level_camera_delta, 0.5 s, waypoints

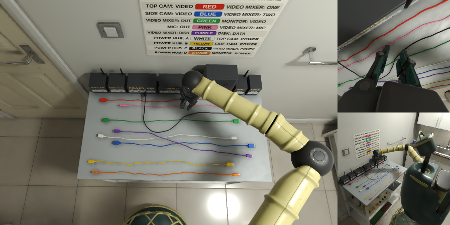R 94 1030 412, 0 100 1, 71 0 -70, 29. Base. Camera 1119, 0 94 33, 100 0 0

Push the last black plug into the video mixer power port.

R638499479500563500500 B500500500
